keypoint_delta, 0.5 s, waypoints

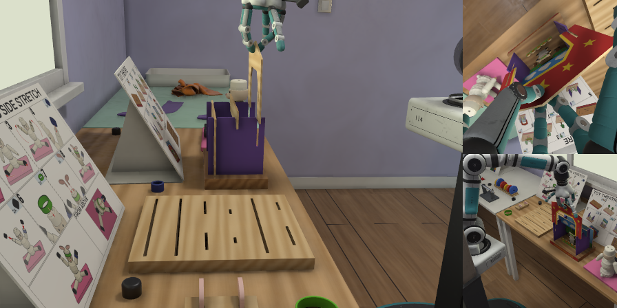R 64 79 1134, -13 99 -1, -99 -13 -8, 3, tips 0 -4 144, 112 -36 129, 7 11 146, -6 11 146, -112 -36 129. Base. Camera 399, 1 30 96, 100 -2 0

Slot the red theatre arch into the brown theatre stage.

R501576500495500501504501501t500519486i500500500m493487491r507487491l500500500 B500500500
